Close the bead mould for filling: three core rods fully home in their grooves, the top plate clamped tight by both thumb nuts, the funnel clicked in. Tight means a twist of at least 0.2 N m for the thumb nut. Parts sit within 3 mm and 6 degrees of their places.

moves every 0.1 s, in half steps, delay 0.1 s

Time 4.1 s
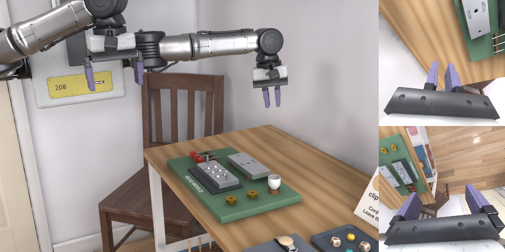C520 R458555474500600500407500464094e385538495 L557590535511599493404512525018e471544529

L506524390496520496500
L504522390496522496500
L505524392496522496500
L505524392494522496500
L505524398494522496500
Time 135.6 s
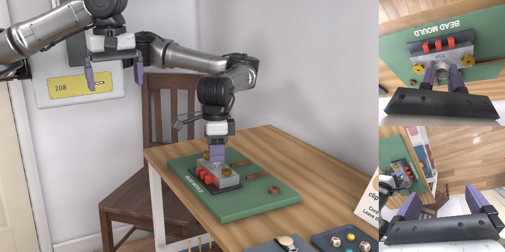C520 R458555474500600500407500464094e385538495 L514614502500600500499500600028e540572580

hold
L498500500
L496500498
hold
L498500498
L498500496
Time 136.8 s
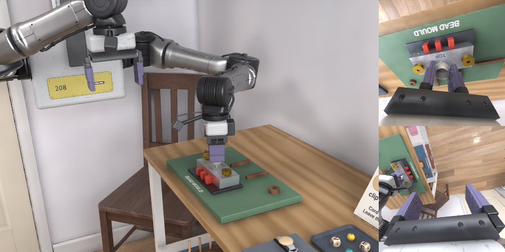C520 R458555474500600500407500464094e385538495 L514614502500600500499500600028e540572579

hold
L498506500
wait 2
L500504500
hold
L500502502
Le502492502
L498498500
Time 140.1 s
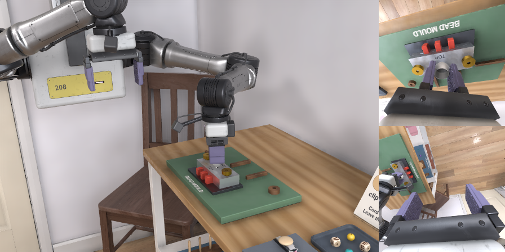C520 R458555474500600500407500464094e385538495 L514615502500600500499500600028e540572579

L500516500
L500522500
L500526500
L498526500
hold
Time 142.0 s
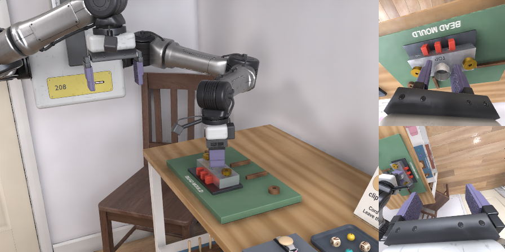C520 R458554474500600500407500464094e385538495 L513616502500600500499500600042e540573580

hold
hold
L500488500
L500472500500500500540
L498448502500500500540
L494432506500500500540
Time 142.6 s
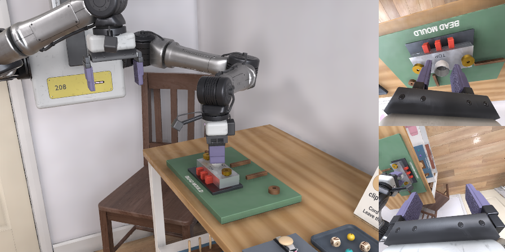C520 R458555474500600500407500464094e385538495 L514613502500600500499500600042e540572580

L485418513500500500540
L479414521500500500540
L473412527500500500540e506460504
L473418525500500500535e506456504
L479436519e504456502
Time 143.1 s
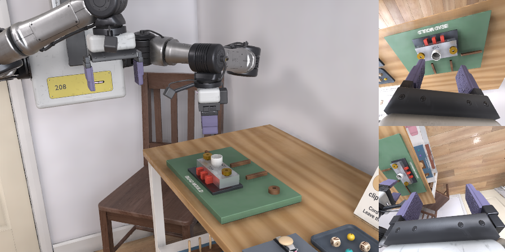C520 R458554474500600500407500464094e384538495 L509591507500600499499501600072e541564580

L487462511502500500500e502466500
L494480506e500476502
L498494502
hold
hold
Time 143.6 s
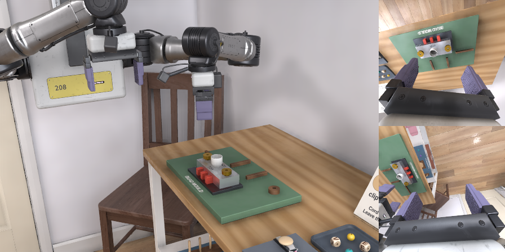C520 R458555474500600500407500464094e385538495 L506584509500600500499500600094e541556581

L500498500
hold
hold
hold
hold
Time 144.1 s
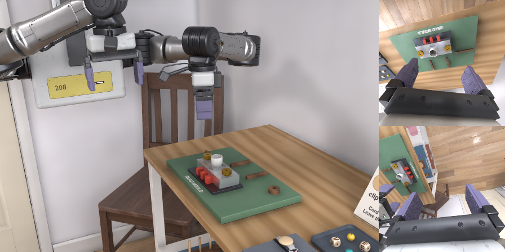C520 R458555474500600500407500464094e385538495 L506584509500600500499500600094e541556581

hold
hold
hold
hold
hold
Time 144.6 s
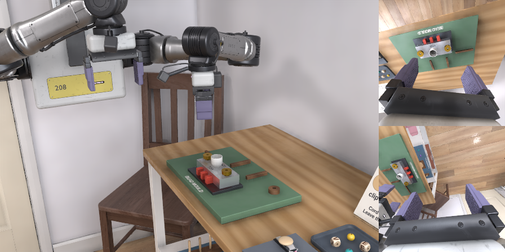C520 R458555474500600500407500464094e385538495 L506584509500600500499500600094e541556581

done
